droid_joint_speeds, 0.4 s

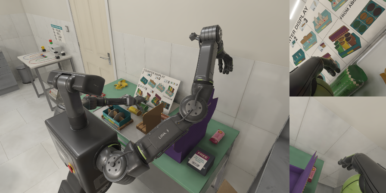R joints 121 23 -66 43 -116 102 -155, 601 -259 1381, 0 0 -100, 98 -19 0, 96, tips 15 -12 123, 21 106 124, 4 106 125, -13 107 122, -28 104 102. L joints 59 40 -74 64 12 -38 58, 697 347 858, 34 26 -90, -94 -1 -35, 66, tips 15 -6 124, 24 -88 125, 6 -88 125, -10 -40 64, -21 -39 58. Torso joints 451. Base. Camera -154 -540 1732, 60 60 -54, 69 -72 -2

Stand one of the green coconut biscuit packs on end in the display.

[0.00, 0.00, 0.00, 0.00, 0.00, 0.00, 0.00, 0.00, 0.000, 0.000, 0.000, 0.000, 0.000, 0.000, 0.000, 0.000, 0.000, 0.000, 0.000, 0.000, 0.000, 0.000, 0.000, 0.03, 0.10, 0.02, 0.21, 0.06, -0.12, -0.04, 0.31, 0.000, 0.000, 0.000, 0.000, 0.000, 0.000, 0.000, 0.000, 0.000, 0.000, 0.000, 0.000, 0.000, 0.000, 0.003, 0.000, 0.000, 0.000, 0.000]
